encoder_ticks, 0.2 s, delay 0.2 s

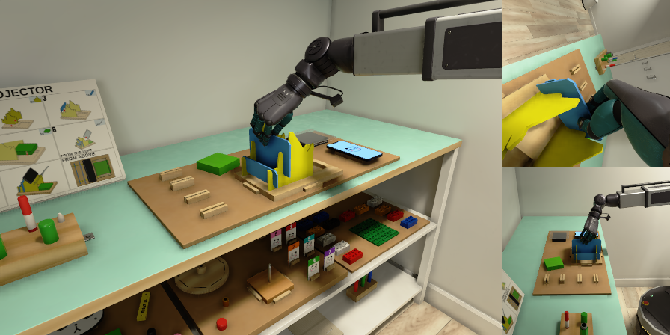R joints 20 84 119 39 -63 -112, 722 -138 892, 43 -22 -88, 34 94 -6, 0, tips 15 40 122, 21 55 121, 5 54 122, -12 54 119, -27 52 107. Torso joints 642. Base. Camera 351 541 1147, 48 -78 -39, -86 -51 -3
2275,3005,119,2490,1335,773,0,15,40,122,21,55,121,5,54,122,-12,54,119,-27,52,107,642,0,0,2048

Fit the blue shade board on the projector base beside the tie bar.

2275,2995,120,2493,1343,766,0,16,51,117,20,48,119,5,50,120,-12,54,119,-27,52,107,642,0,0,2048
